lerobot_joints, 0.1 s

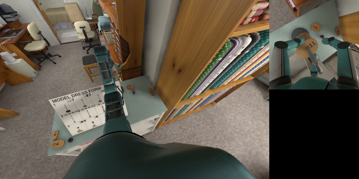R joints 6 55 81 2 -101 138, 650 -112 1008, 2 -41 -91, -87 -46 19, 61, tips 0 -41 152, 30 17 151, -35 20 152. Torso joints 604. Base. Head -24 52. Camera 98 -31 1492, 56 -25 -79, -41 -91 0
{"j1.pos": 5.6, "j2.pos": 54.6, "j3.pos": 81.0, "j4.pos": 2.4, "j5.pos": -100.8, "j6.pos": 137.7, "grip.pos": 41, "thumb_x.pos": 0.0, "thumb_y.pos": -40.7, "thumb_z.pos": 152.3, "index_x.pos": 29.9, "index_y.pos": 17.3, "index_z.pos": 151.4, "middle_x.pos": -35.2, "middle_y.pos": 20.3, "middle_z.pos": 152.1, "t1.pos": 603.9, "forward.pos": 0.0, "left.pos": 0.0, "turn_left.pos": 0.0, "pan.pos": -24.1, "tilt.pos": 52.1}

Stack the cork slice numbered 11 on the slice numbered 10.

{"j1.pos": 5.6, "j2.pos": 54.3, "j3.pos": 81.0, "j4.pos": 2.4, "j5.pos": -100.5, "j6.pos": 137.7, "grip.pos": 31, "thumb_x.pos": 0.0, "thumb_y.pos": -35.7, "thumb_z.pos": 151.3, "index_x.pos": 29.7, "index_y.pos": 16.9, "index_z.pos": 150.6, "middle_x.pos": -29.1, "middle_y.pos": 18.3, "middle_z.pos": 151.1, "t1.pos": 603.9, "forward.pos": 0.0, "left.pos": 0.0, "turn_left.pos": 0.0, "pan.pos": -24.1, "tilt.pos": 52.1}
